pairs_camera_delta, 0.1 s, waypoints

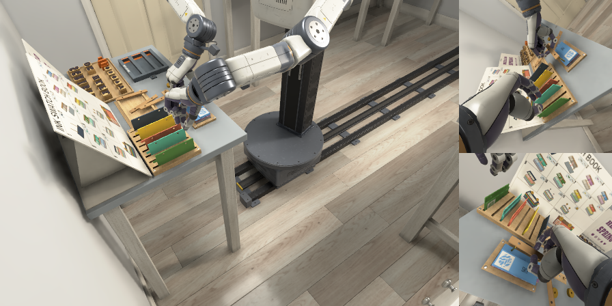R -147 -183 1010, 9 72 69, -84 43 -34, 4, tips 18 33 106, 19 59 108, 6 45 63, -10 43 56, -22 42 51. L -124 -83 821, -26 72 64, 54 66 -53, 13, tips 15 -33 124, 23 -61 125, 6 -61 125, -10 -40 66, -22 -39 60. Base. Camera 1467, -6 -69 -72

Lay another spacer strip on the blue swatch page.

R: position x=-1 y=+5 z=+6 rotation rx=+0.5 ry=-1.1 rz=+0.9 grip=-4 thumb thumb_x=-1 thumb_y=+6 thumb_z=-3 index index_x=+1 index_y=-9 index_z=-5 middle middle_x=+0 middle_y=+0 middle_z=+1 ring ring_x=+0 ring_y=-1 ring_z=+0 little little_x=+1 little_y=-1 little_z=+1 | L: position x=+0 y=+0 z=+0 rotation rx=+0.8 ry=-0.2 rz=+0.1 grip=+1 thumb thumb_x=+0 thumb_y=+0 thumb_z=+0 ring ring_x=+0 ring_y=+0 ring_z=+0 little little_x=+0 little_y=+0 little_z=+0 | base forward=+0 left=+0 turn_left=+0.0
